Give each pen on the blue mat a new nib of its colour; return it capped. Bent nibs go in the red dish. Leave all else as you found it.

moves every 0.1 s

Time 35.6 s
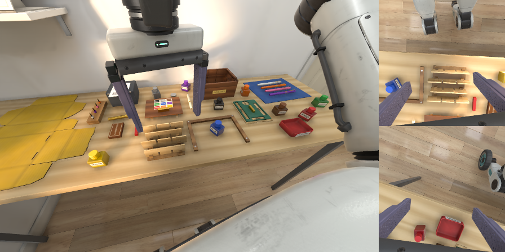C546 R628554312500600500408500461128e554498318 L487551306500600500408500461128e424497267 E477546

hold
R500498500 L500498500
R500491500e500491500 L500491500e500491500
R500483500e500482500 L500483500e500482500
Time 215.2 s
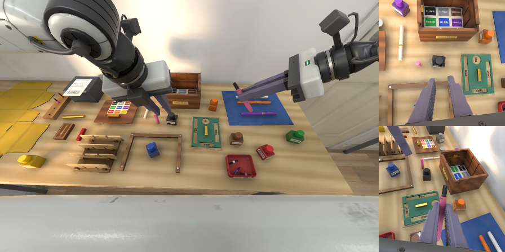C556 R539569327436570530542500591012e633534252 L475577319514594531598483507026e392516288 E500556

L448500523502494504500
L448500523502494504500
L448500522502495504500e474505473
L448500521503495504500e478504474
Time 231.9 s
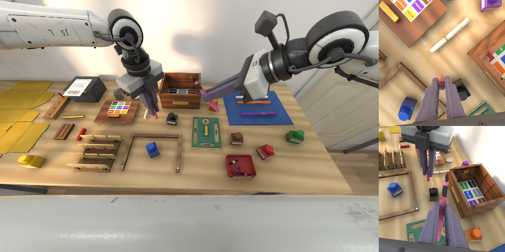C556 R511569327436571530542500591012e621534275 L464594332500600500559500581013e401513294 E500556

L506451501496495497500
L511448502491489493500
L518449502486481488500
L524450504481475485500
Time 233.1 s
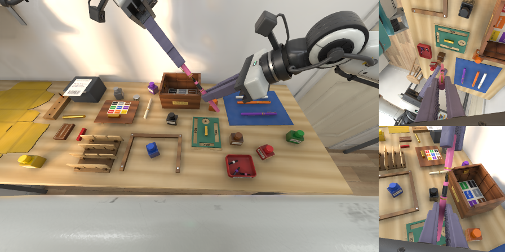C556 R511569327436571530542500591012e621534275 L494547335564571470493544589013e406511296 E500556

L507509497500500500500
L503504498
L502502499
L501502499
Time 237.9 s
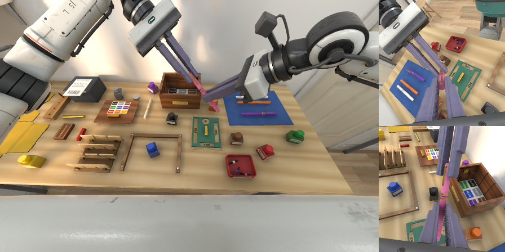C556 R512569327436571530542500591012e622534274 L502557331564571470427544448013e413540301 E500556

L501501500533537485500
L501502500521523491500
hold
hold
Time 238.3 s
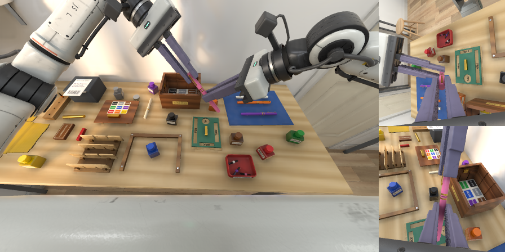C556 R512569327436571530543500590012e622534274 L502557331564571470424565492013e414542301 E500556

L501501500500500500500
hold
L501501499500500500516
hold
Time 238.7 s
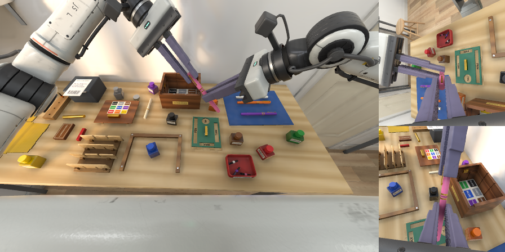C556 R512569327436571530543500590012e622534274 L502557331564571470424565492013e414542301 E500556

hold
hold
L500500501498497501500
L500500501486484507500
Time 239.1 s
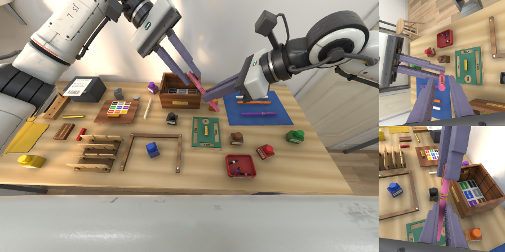C556 R511569327436571530542500591012e621534275 L502557331564571470424564490029e414542301 E500556

L499500500473470513500
L499500500467463515500
L500500500466462516500
L500499500465462516500
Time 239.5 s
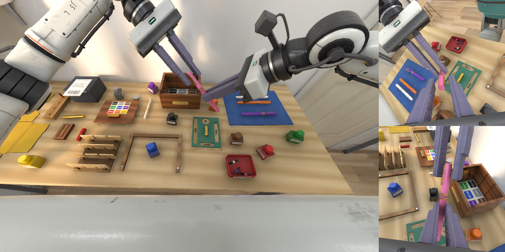C556 R511569327436571530542500591012e621534275 L502557331564571470431536438029e412540301 E500556

L500499500465461516500
L499500500466461516500
L500500500466462516500
L500500500466462516500
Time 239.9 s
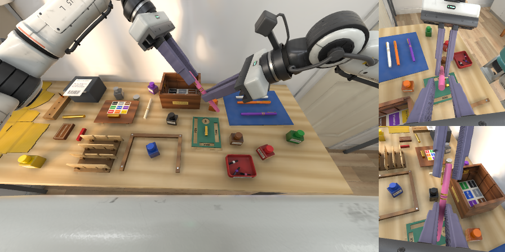C556 R511569327436571530542500591012e622534275 L502557331564571470484474405029e411536301 E500556

L500500500466462516500
L499499500466462516500e494488498
L499499501466461516500
L500500501466461516500
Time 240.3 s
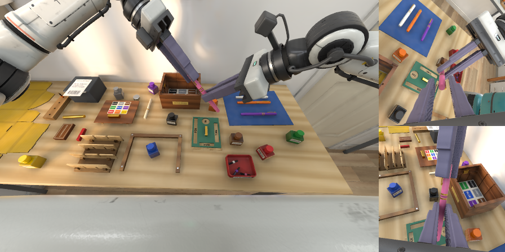C556 R511569327436571530542500591012e621534275 L502557332564571470544435438029e409531300 E500556

L500500500466462516500
L500500500466462516500
L500500500466462516500
L500500500466461516500
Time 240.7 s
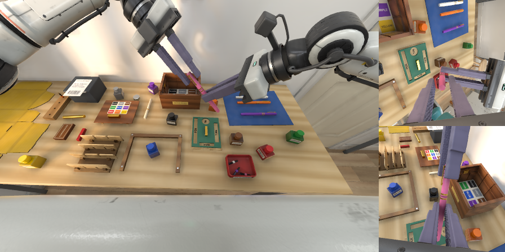C556 R511569327436571530542500591012e621534275 L502557331563571470575434500029e408527300 E500556

L500499500466461516500
L500499500466462516500
L500500500466462516500
L500500500466462516500
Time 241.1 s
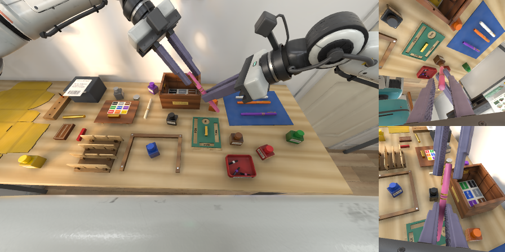C556 R511569327436571530543500591012e621534275 L502557331564571470561477576029e407522299 E500556

L500500500466462515500e499485497
L499500500465462516500
L499499500465462516500
L500499500466462516500
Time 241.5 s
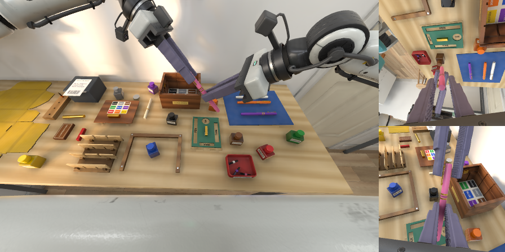C556 R511569327436571530543500591012e621534275 L502556332564571470508533594029e407516297 E500556

L500500500468464515500
L500500500480478510500
L500500500493492503500
hold
